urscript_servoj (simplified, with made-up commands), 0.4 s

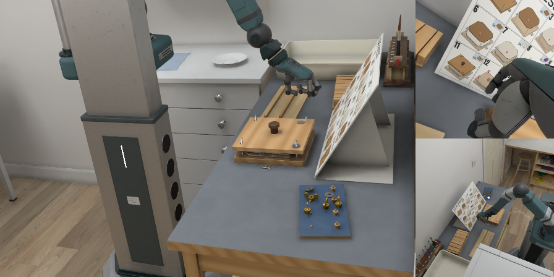R joints 95 44 112 -13 10, 35 -562 95, 10 -3 -99, -22 -98 1, 19, tips 17 23 106, 17 71 108, 6 44 75. Torso joints 723. Base. Camera -1427 -848 711, 83 35 -44, 33 -93 -12
servoj([1.6511, 0.7621, 1.9514, -0.2332, 0.1755])
rq_move(205)
set_thumb([0.017, 0.023, 0.106])
set_index([0.017, 0.071, 0.108])
set_middle([0.006, 0.044, 0.075])
set_torso([0.723])
set_base([0.000, 0.000, 0.0000])

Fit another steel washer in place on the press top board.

servoj([1.8056, 0.8174, 1.8994, -0.2391, 0.2270])
set_middle([0.006, 0.044, 0.074])
set_base([0.000, 0.000, 0.0002])
